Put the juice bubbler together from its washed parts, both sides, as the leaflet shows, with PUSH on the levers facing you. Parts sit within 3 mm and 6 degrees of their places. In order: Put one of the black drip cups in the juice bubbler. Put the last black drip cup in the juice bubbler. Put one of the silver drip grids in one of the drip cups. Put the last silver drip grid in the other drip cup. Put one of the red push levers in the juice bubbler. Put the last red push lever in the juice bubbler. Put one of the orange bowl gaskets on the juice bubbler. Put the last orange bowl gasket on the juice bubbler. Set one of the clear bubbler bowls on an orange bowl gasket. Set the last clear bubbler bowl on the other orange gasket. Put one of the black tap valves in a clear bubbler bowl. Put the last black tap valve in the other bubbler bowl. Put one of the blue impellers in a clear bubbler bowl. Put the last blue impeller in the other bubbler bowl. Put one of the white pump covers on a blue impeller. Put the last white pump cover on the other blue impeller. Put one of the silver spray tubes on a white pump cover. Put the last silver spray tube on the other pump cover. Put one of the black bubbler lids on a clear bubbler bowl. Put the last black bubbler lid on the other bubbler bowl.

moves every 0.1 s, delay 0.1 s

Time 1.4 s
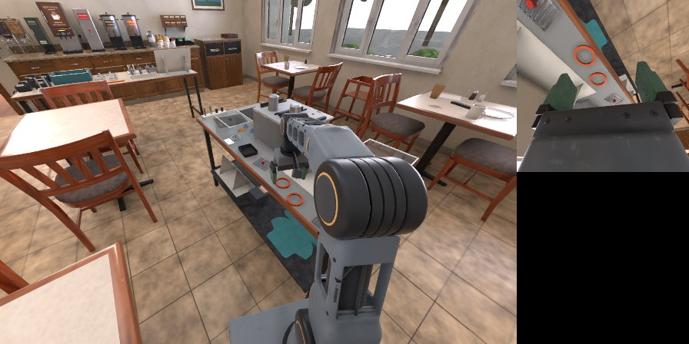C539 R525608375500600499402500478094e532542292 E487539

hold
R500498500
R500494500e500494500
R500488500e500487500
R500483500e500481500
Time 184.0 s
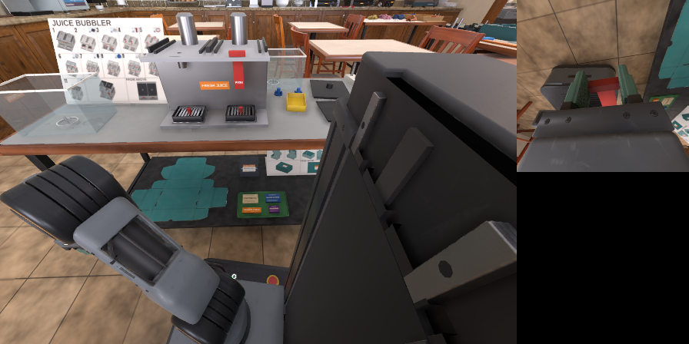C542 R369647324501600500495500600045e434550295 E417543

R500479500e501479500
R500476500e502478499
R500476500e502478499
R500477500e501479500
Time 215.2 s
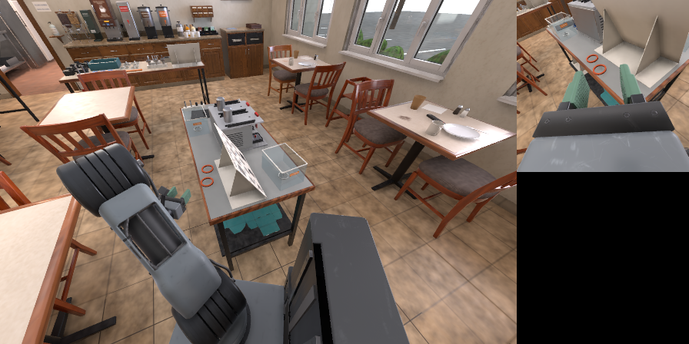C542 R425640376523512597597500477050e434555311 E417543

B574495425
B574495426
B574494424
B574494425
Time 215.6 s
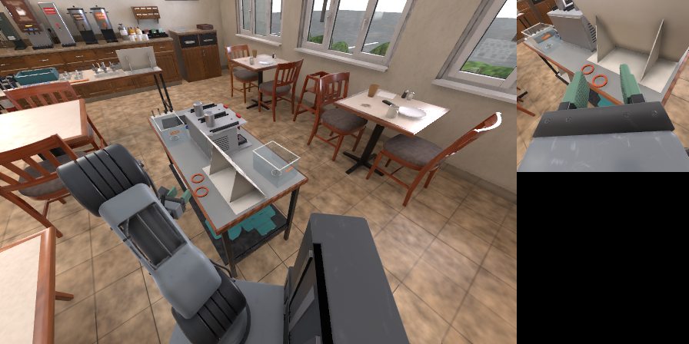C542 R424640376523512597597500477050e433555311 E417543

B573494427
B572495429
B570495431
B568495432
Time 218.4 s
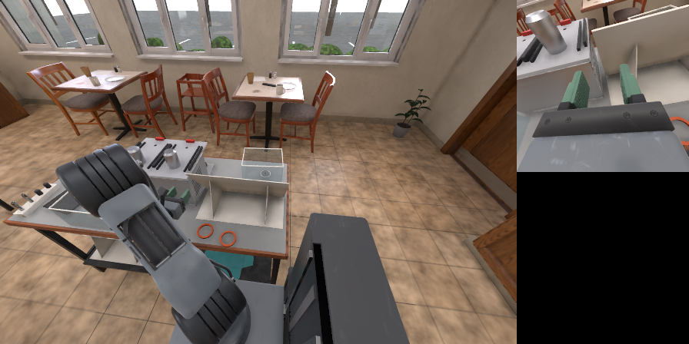C542 R424641376523512597597500477050e435555308 E417543

hold
hold
hold
hold
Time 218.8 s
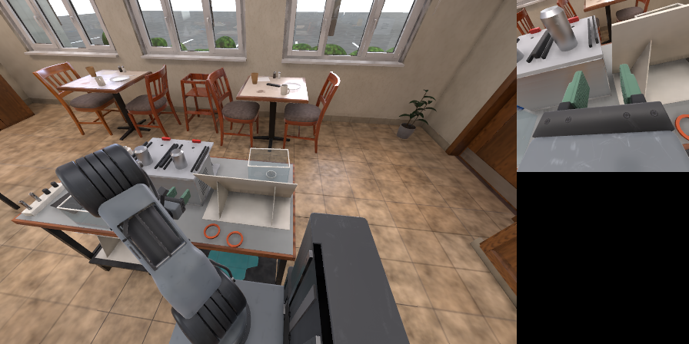C542 R424640376523512597597500477050e436555308 E417543

hold
hold
hold
hold
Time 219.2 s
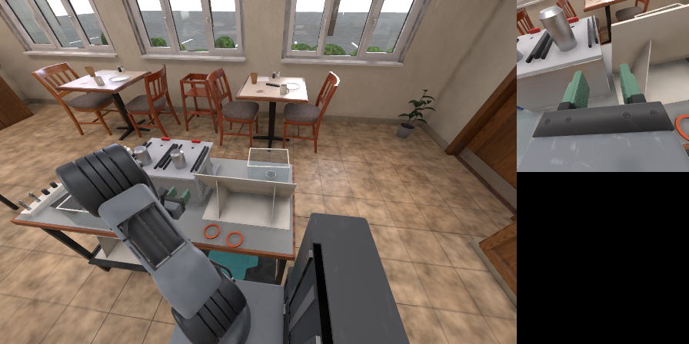C542 R424640376523512597597500477050e436555308 E417543

R504502499499503500500 B500500500
R508507497497507501538
R514521496494513502500
R521536494491519503500
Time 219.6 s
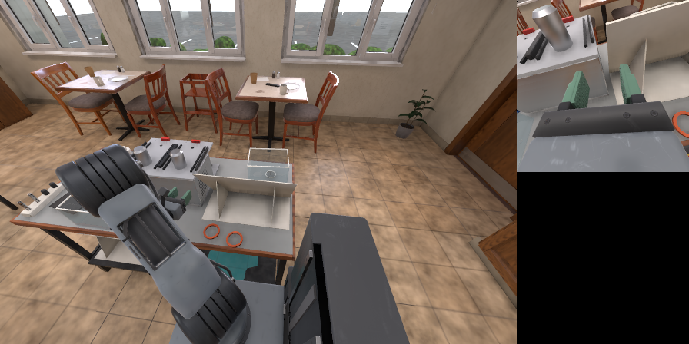C542 R428645375533516593594500467050e435557310 E417543

R526546492490524505500
R529549489490527506500
R530551487490527507500
R528551487491525508500
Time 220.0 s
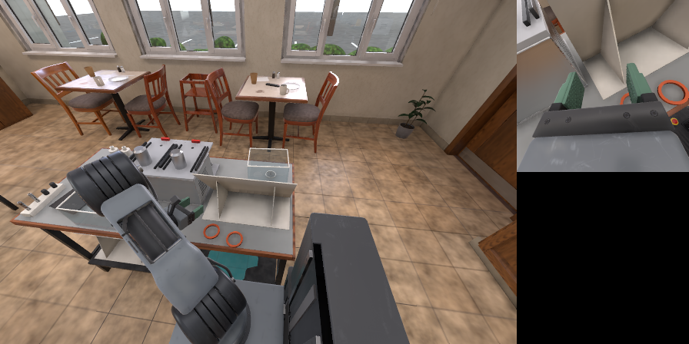C542 R438663371559530575578500438077e428568318 E417543

R524547487492521508500
R520541489494517507500
R513532493496512505500
R506523496498506503500
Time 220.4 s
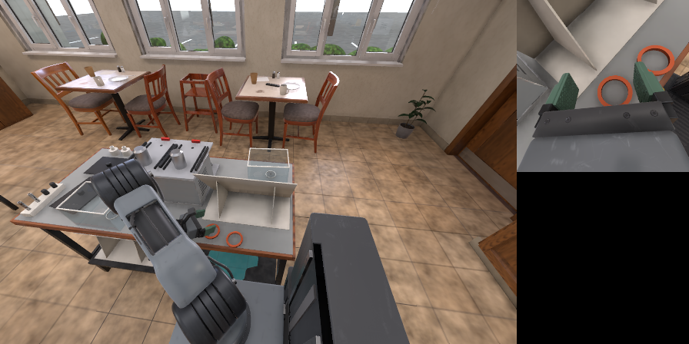C542 R448682366574544551557500418088e427579326 E417543

R502513498499502501500
hold
hold
hold
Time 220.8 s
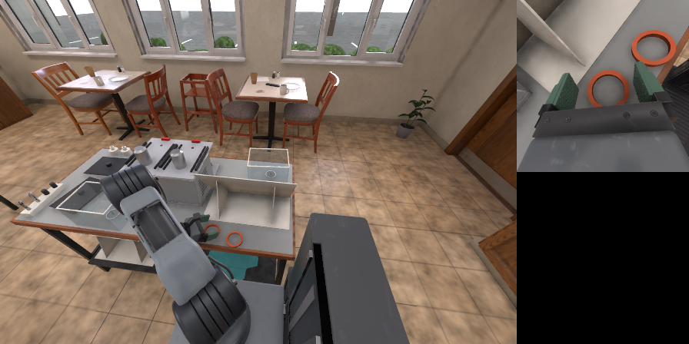C542 R449687365575546548554500416088e426581327 E417543

R500505499
R501510498
R500511498
R500509499
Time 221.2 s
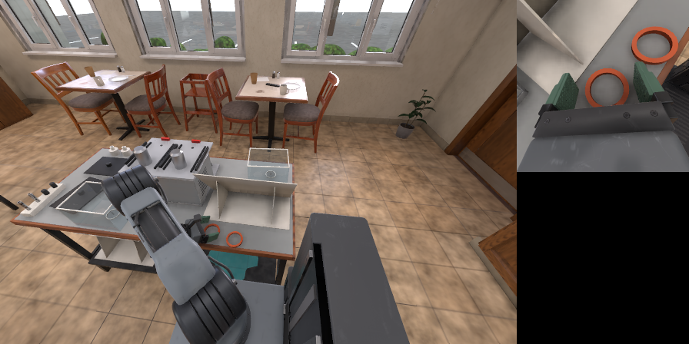C542 R449690364575546548554500416088e425584328 E417543

R500505500
R500502500
hold
R500500500500500501462
hold
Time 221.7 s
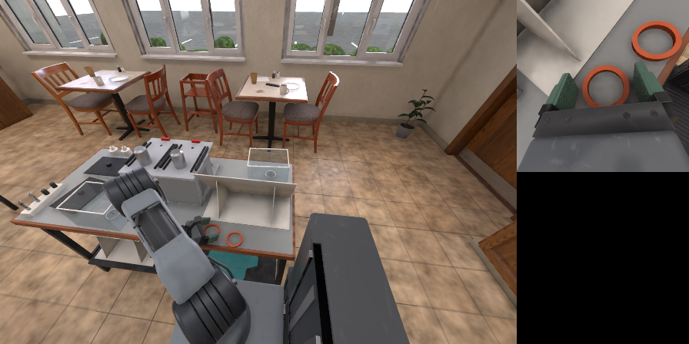C542 R449691364575546548554500416088e425585328 E417543

hold
hold
hold
hold
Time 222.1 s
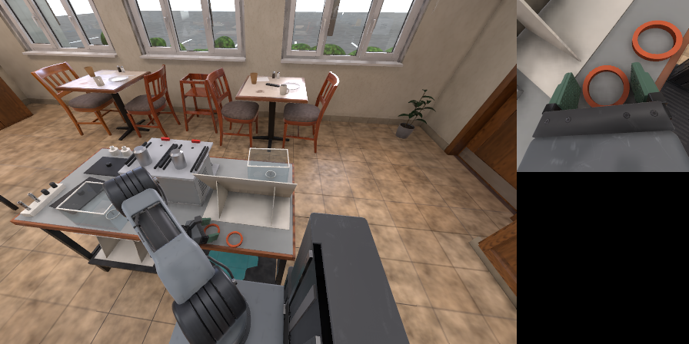C542 R449691364575546548554500416067e425585328 E417543

hold
hold
hold
hold
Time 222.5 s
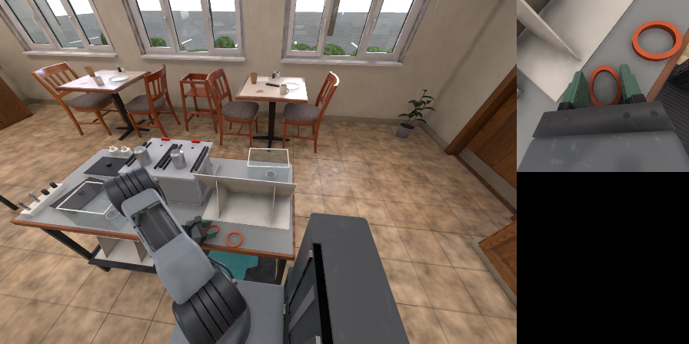C542 R449691364575546548554500416050e425585328 E417543

R500499500
R500495500
R500489500
R500488500
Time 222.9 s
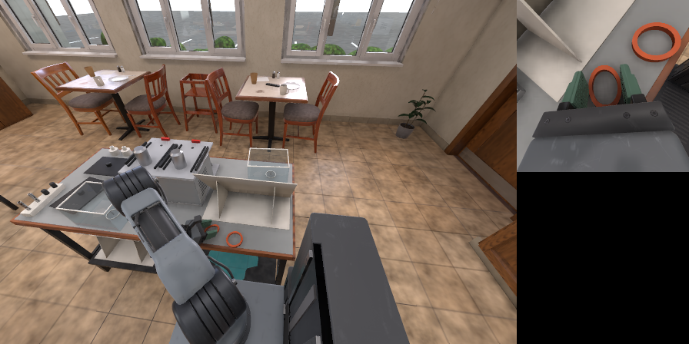C542 R449689364575546548554500416051e425583327 E417543

R500490500
R500495500
R500498500
hold
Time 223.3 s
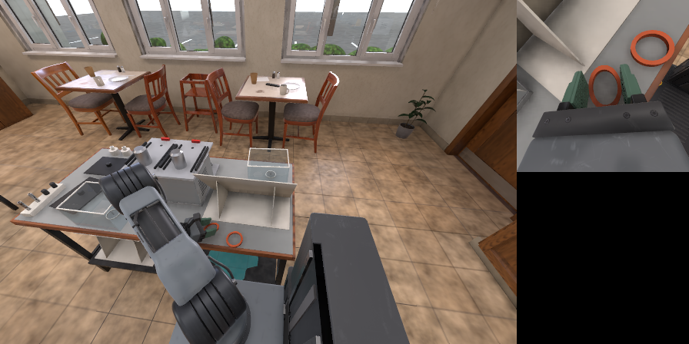C542 R449686364575546548554500416050e426581327 E417543

hold
R496486502500499500500
R490471506500497500500
R478460513500493500500
R467457520500490500500
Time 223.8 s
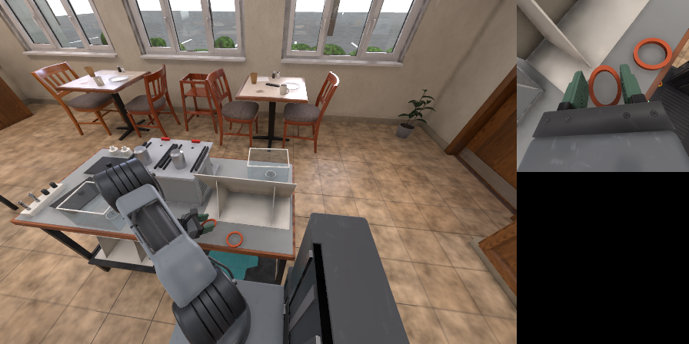C542 R444676367572546552558500419050e428572322 E417543

R461456523500488500500
R460457522499487500500
R460456522499487500500
R460456523500487500500
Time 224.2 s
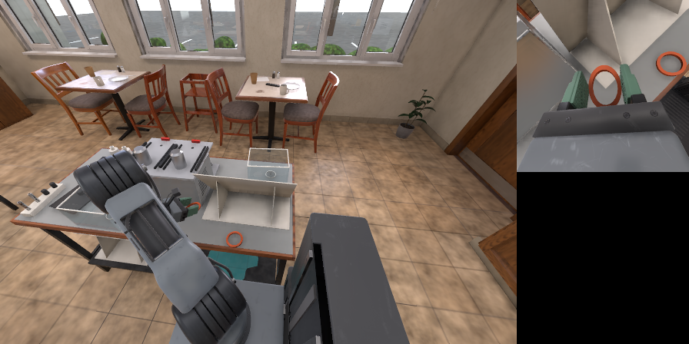C542 R427657377561548563572499431050e432562315 E417543

R460457525500486500500
R459459526500486500500
R459461529500486501500
R459463532500486500500
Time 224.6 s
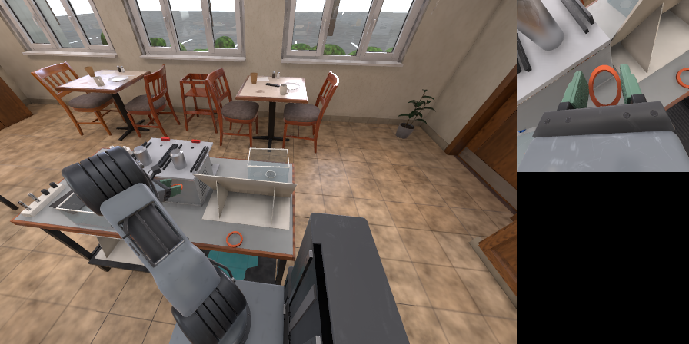C542 R409639388546548574585499447050e434558311 E417543

R459466535500485500500
R459468537501485500500
R460469538501485500500
R460469539501484500500
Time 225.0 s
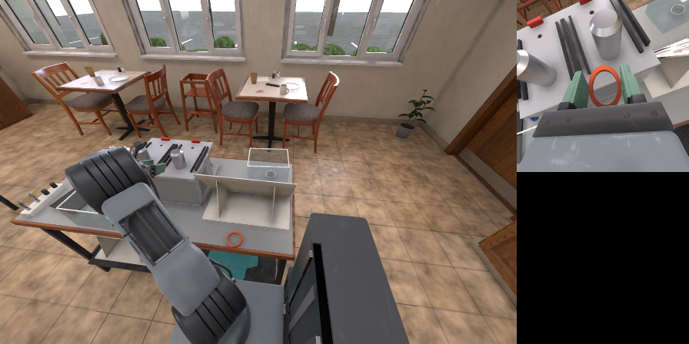C542 R392624404530548583594499467050e433561313 E417543

R458471539501483500500
R457475540502483500500
R457487539501483501500
R460500536501483501500
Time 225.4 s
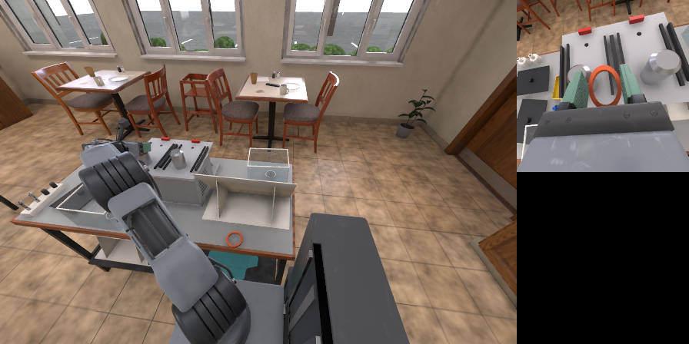C542 R373614421509547588600499491050e429570321 E417543

R470510527501487500500
R481515517500492500500
R491511508500496501500
hold
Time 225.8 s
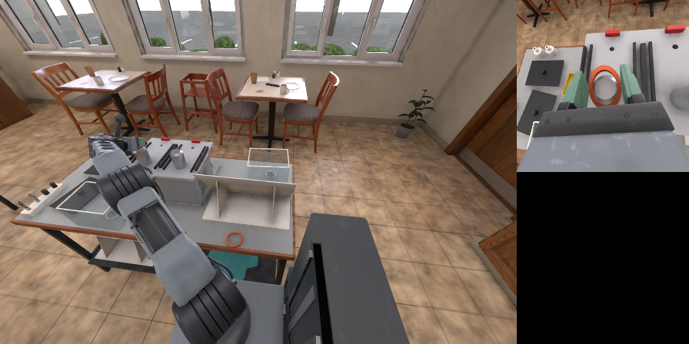C542 R364618429497547588600499504050e425581326 E417543

hold
hold
R501503499499500500500
R501505499498500500500
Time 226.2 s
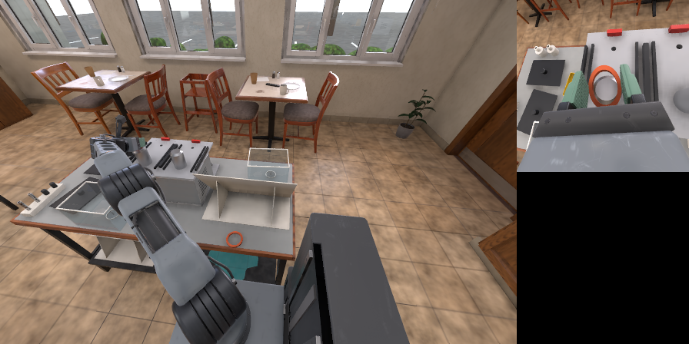C542 R364619429496547588600500505050e425581326 E417543

R501507499
R501509500499500500512
R500506500
hold
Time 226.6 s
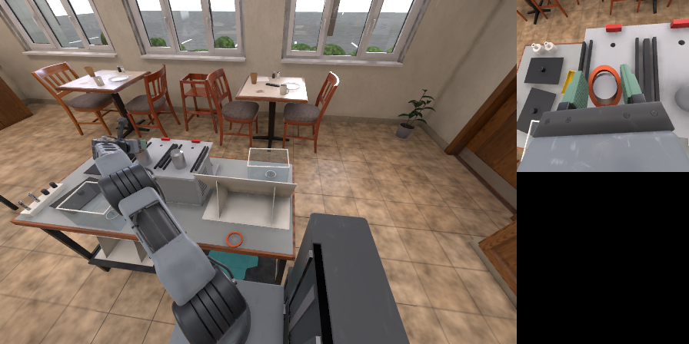C542 R364621429496548587600500505052e425581327 E417543

hold
hold
hold
hold
hold
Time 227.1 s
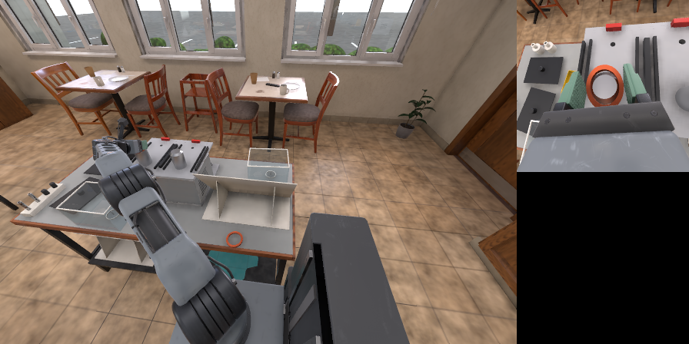C542 R364622429496549587600500505062e425582326 E417543

hold
R500502500500500500497
R500504500
R500506500
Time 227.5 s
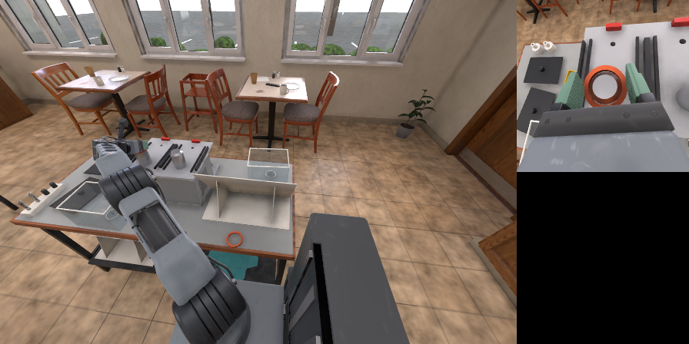C542 R364623429496549587600500505067e425582327 E417543

R500508500
R500515500500500500490
R500518500500500500490
R500521500
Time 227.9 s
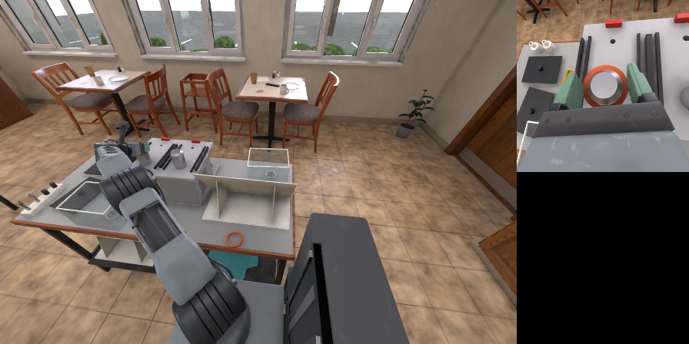C542 R364627429496548587600500505069e425584327 E417543

R500522500
R500522500
R500521500
R500519500
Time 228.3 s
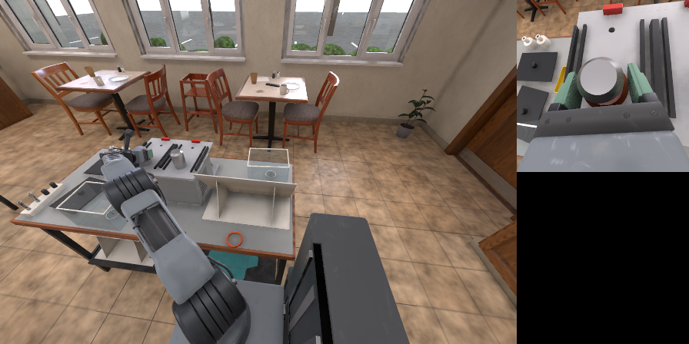C542 R364636429496549587600500504070e424587328 E417543

R500517499500500500512
R500510499
hold
hold
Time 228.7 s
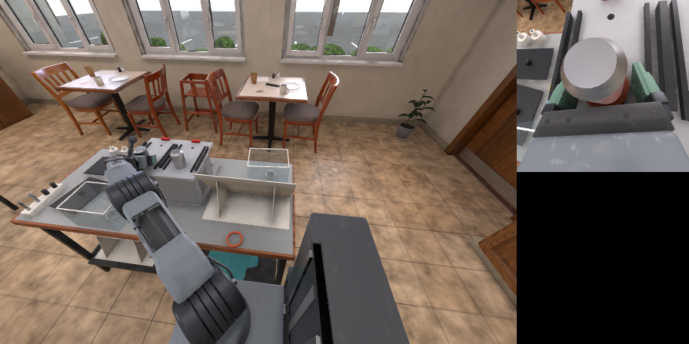C542 R364642429496548587600500504082e423589329 E417543

R500498500
R500488500
R500479500
R501483500
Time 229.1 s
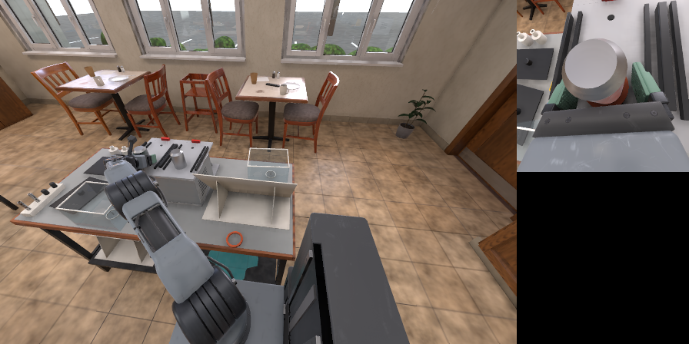C542 R364639429496548587600500504082e424587328 E417543

hold
hold
R499500500500500500480
hold
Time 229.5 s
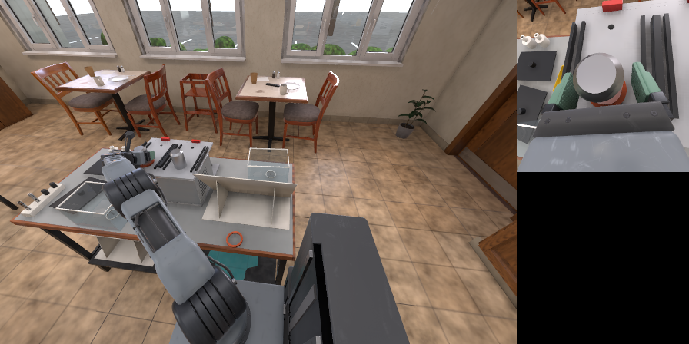C542 R365636429496549587600500504082e424587328 E417543

R500500500
hold
hold
hold
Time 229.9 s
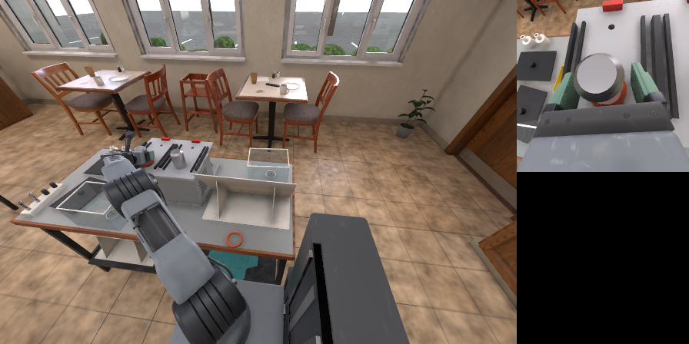C542 R364636429496549587600500504071e424587328 E417543

hold
hold
R500501500
R500507500
R500512500
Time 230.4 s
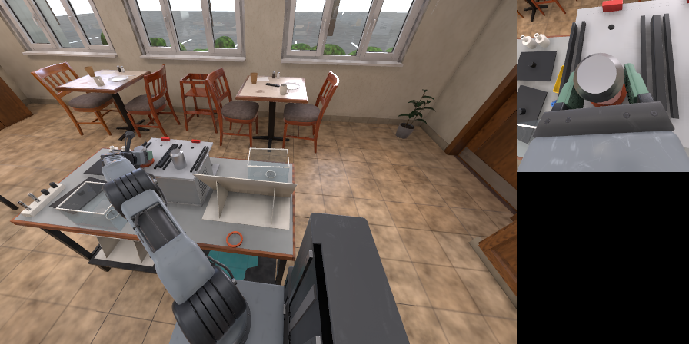C542 R364637429496549587600500504062e424587328 E417543

R500512500
R500508500
hold
R500503500
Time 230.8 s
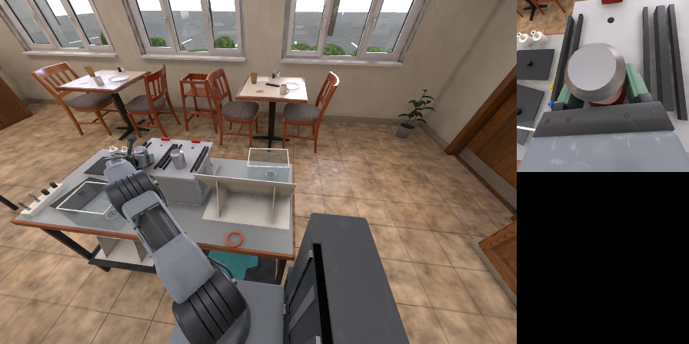C542 R364640429496548587600500504062e423589329 E417543

hold
hold
R500490501500500500518
R500477500
R500470496500501500500
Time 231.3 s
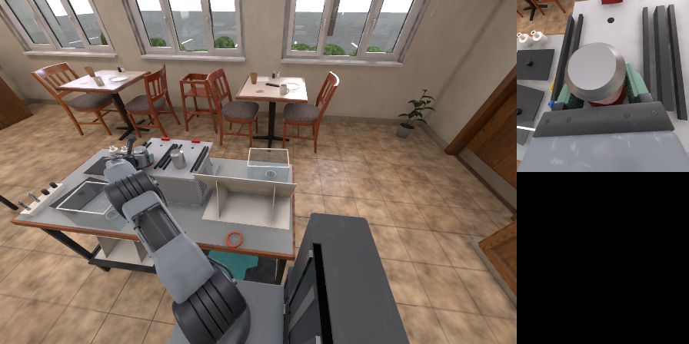C542 R365636429496548588600500504066e424586328 E417543

R500474488500502500522
R504477475501505500500
R512480463502509500500
R527491459501514500500
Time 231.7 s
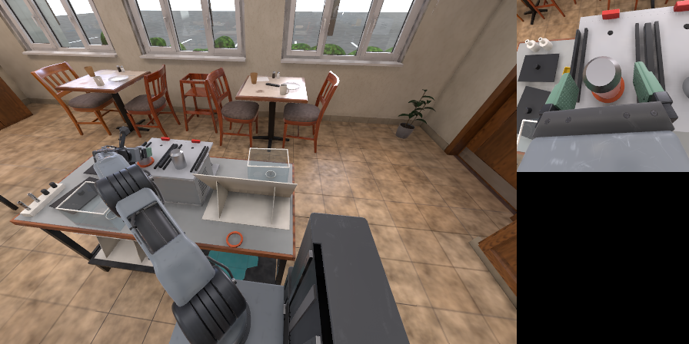C542 R367626419503547588600500497088e425575321 E417543

R542504462500517500500
R553513467499518500500
R558517471499519500500
R558520473499519499500
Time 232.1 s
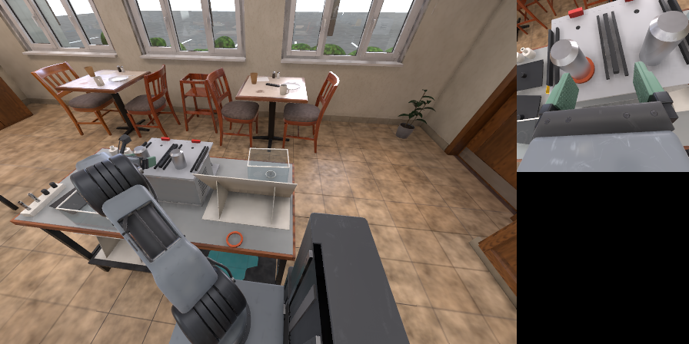C542 R387629404524547585596500472088e431563314 E417543

R558521473499518499500
R558522472500518500500
R556523471500517500500
R555526471500517499500
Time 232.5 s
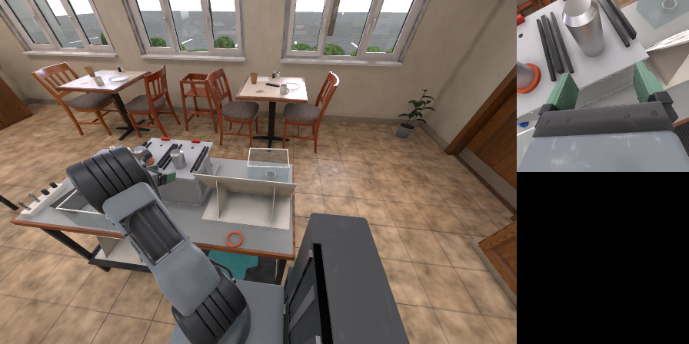C542 R409637393543547577588500452088e436558312 E417543

R555527472500517499500
R553529473500516500500
R552531473500516500500
R552532473500515499500
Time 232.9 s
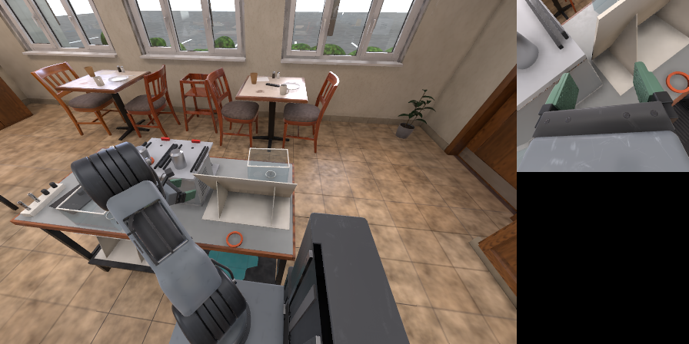C542 R434650380561546564572500431088e438557314 E417543

R551534472500515499500
R549535471500515500500
R547535471500514500500
R546535472499513500500
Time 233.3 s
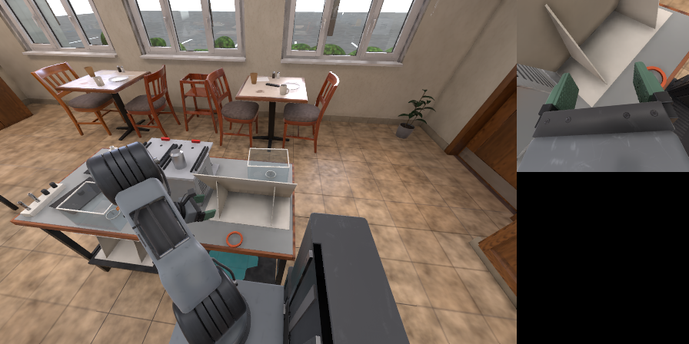C542 R453663369573545552558500418088e438562321 E417543

R546535472499513500500
R542535474500512500500
R534535477500510500500
R521530485499506500500
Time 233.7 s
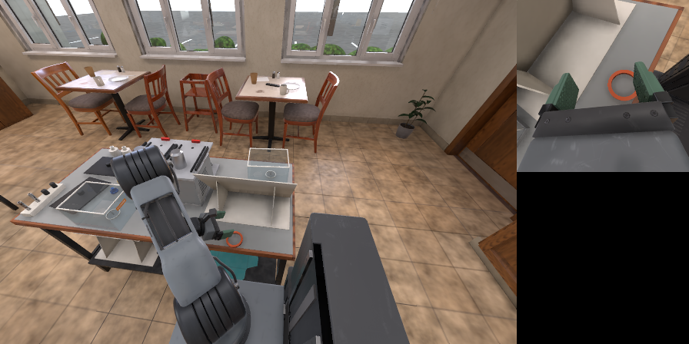C542 R472678358581545538542500409088e438573331 E417543

R510523493500503500500
R504513497
R501505499
hold
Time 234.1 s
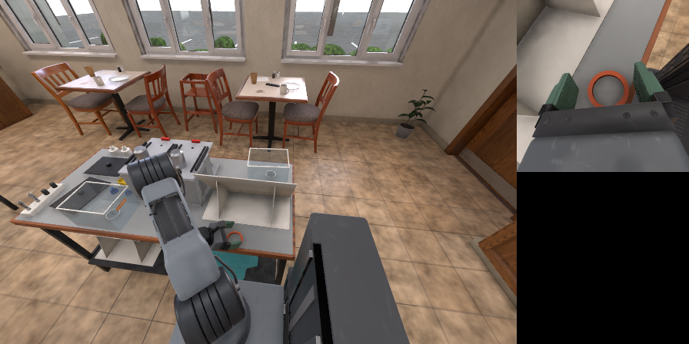C542 R476687355582545534538500408088e438579335 E417543

hold
hold
hold
R500505499499500501500
R500510498
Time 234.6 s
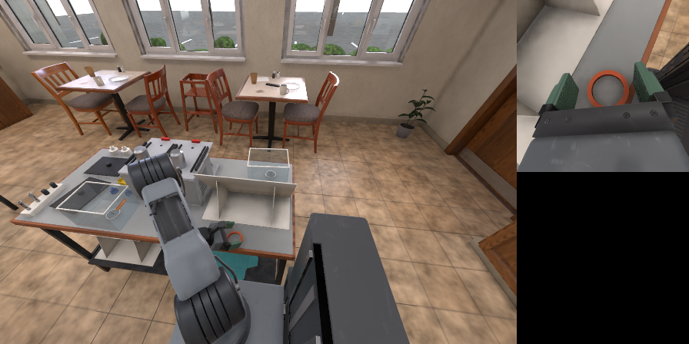C542 R476687355582546534538500408088e437580335 E417543

R500511499
R499509500
R500505500
hold
